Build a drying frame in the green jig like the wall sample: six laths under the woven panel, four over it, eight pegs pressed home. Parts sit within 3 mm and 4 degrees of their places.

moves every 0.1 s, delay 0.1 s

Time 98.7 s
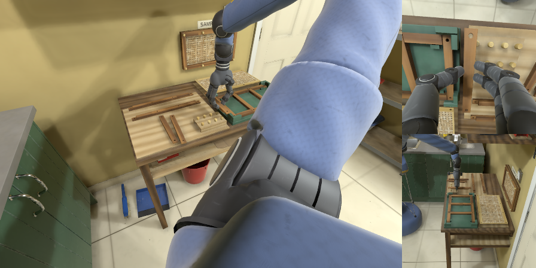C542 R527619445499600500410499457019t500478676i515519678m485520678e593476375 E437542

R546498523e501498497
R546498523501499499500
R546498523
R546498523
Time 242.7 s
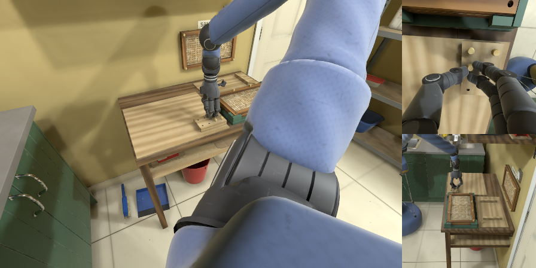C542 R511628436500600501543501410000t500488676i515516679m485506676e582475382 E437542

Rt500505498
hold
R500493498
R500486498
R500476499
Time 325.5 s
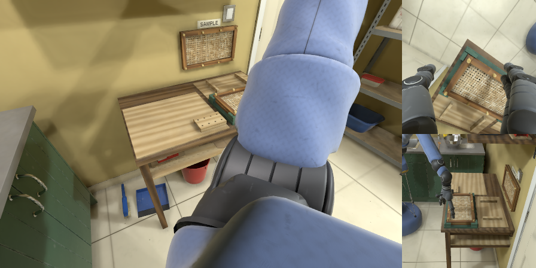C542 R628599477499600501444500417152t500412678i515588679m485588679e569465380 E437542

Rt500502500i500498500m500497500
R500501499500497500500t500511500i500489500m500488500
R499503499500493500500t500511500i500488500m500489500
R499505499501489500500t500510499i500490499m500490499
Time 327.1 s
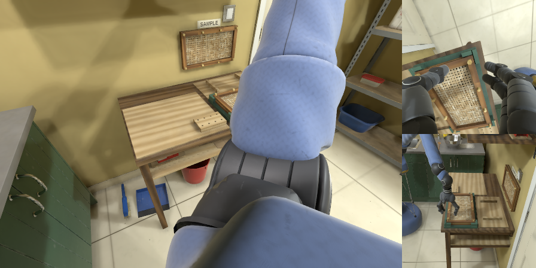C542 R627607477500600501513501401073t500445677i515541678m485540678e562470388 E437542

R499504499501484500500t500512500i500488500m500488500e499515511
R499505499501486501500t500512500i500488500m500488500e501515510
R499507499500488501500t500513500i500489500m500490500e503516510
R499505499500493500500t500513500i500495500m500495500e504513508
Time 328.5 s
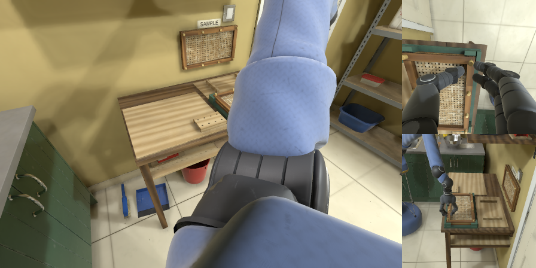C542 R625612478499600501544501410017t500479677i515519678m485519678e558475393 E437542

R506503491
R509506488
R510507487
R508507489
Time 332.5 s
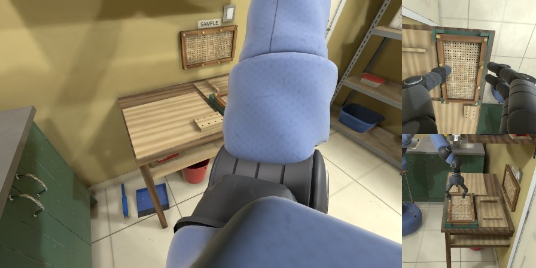C542 R605583484499600501544501410076t500450676i515548678m485549678e545459384 E437542

done
